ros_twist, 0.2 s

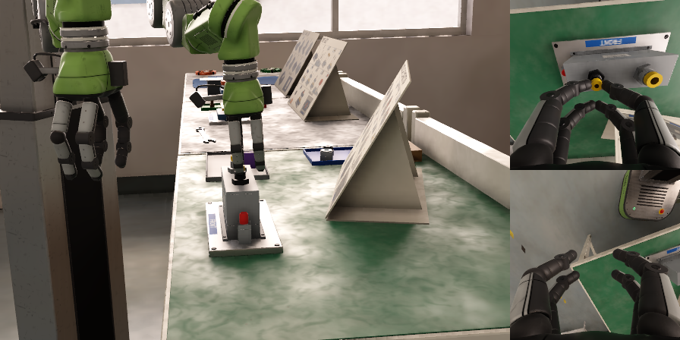R 316 -471 207, 0 1 -100, -11 99 1, 52, tips 18 -34 147, 18 34 146, -18 34 147, -18 -33 146. L 401 -143 134, 5 5 -100, -36 93 2, 12, tips 18 16 146, 18 -12 146, -18 -5 146, -18 7 146. Base. Camera 843 -1200 412, -37 90 -24, 93 37 -3

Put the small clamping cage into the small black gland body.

right_twist: {linear: {x: 0.000, y: 0.000, z: 0.000}, angular: {x: 0.00, y: 0.00, z: 0.00}}
right_gripper: {position: 0.052}
right_thumb: {thumb_x: 0.000, thumb_y: 0.000, thumb_z: 0.000}
right_index: {index_x: 0.000, index_y: 0.000, index_z: 0.000}
right_middle: {middle_x: 0.000, middle_y: 0.000, middle_z: 0.000}
right_ring: {ring_x: 0.000, ring_y: 0.000, ring_z: 0.000}
left_twist: {linear: {x: 0.000, y: -0.005, z: 0.000}, angular: {x: 0.00, y: 0.01, z: 0.06}}
left_gripper: {position: 0.013}
left_thumb: {thumb_x: 0.000, thumb_y: 0.006, thumb_z: 0.001}
left_index: {index_x: 0.000, index_y: -0.010, index_z: 0.000}
left_middle: {middle_x: 0.000, middle_y: -0.011, middle_z: 0.000}
left_ring: {ring_x: 0.000, ring_y: 0.011, ring_z: 0.000}
cmd_vel: {linear: {x: 0.000, y: 0.000}, angular: {z: 0.00}}
